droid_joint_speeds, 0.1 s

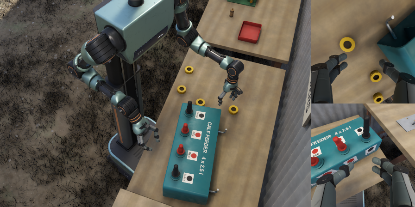R joints -45 0 132 -1 -47 91, 331 -240 231, 64 -1 -77, -2 -100 0, 42, tips 0 -31 146, 12 29 147, -12 29 147. L joints -1 14 87 23 -84 73, 417 290 112, 4 -16 -99, -26 -95 14, 75, tips 0 47 145, 12 -46 147, -12 -46 147. Torso joints 917. Base. Camera 901 -812 1685, -40 43 -81, 75 66 -3

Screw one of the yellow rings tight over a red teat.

[0.00, 0.00, 0.00, 0.00, 0.00, 0.00, 0.66, 0.000, 0.000, 0.000, 0.000, 0.000, 0.000, 0.000, 0.000, 0.000, 0.50, -0.16, -0.96, -0.49, 0.33, 0.55, 0.40, 0.000, 0.000, 0.000, 0.000, 0.000, 0.000, 0.000, 0.000, 0.000, 0.000, 0.000, 0.000, 0.00]
